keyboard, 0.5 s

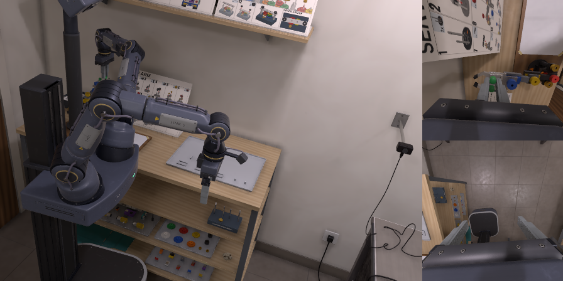R 91 776 976, 0 100 0, -23 0 -97, 110. L -469 900 2019, 0 100 -1, -37 0 -93, 14. Base. Camera 1136, 7 52 85, 99 -13 0

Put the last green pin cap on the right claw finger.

L> a3 f6 w1 x14
